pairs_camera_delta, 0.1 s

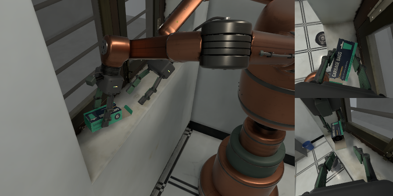R -43 -15 929, -65 76 0, -61 -51 61, 73. L -172 68 845, -26 85 46, -61 -51 61, 59. Camera 718, -1 -76 -65

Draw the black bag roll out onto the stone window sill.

R: position x=+5 y=-5 z=+0 rotation rx=+0.2 ry=+0.2 rz=-0.2 | L: position x=-7 y=+8 z=-12 rotation rx=-6.6 ry=-5.6 rz=+6.6 grip=-1
